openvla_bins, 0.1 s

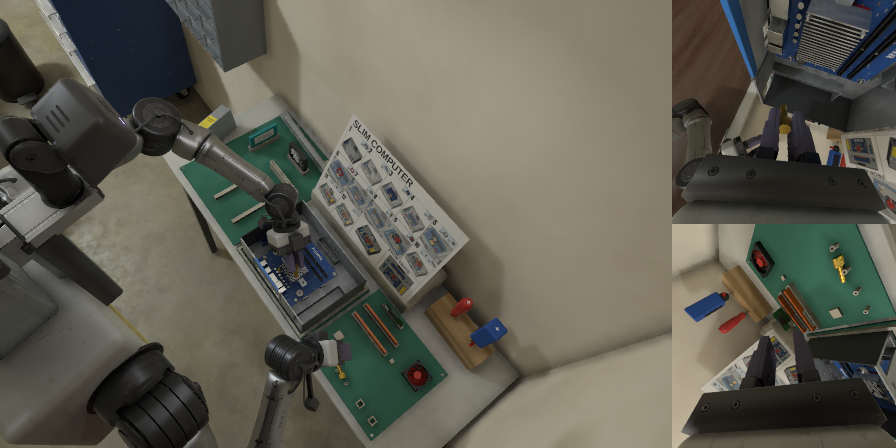R 10 295 1054, 60 16 78, -79 25 56, 24. L -107 101 1178, 14 90 41, 81 -34 48, 14. Base. Camera 1254, 8 -44 -90

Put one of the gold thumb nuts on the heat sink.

128 128 128 128 128 128 66 123 122 137 155 121 134 0 128 128 128
